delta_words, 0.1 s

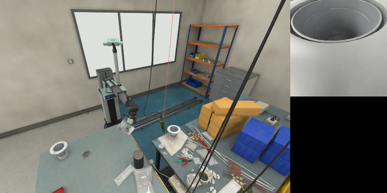R -154 901 859, -21 95 -22, 30 27 91, 84. Base. Camera 1174, 0 53 85, 100 0 0

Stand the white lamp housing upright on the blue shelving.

R right 9 up 48 away 47 tipnear 1 ccw 10 tipleft 9 close 20
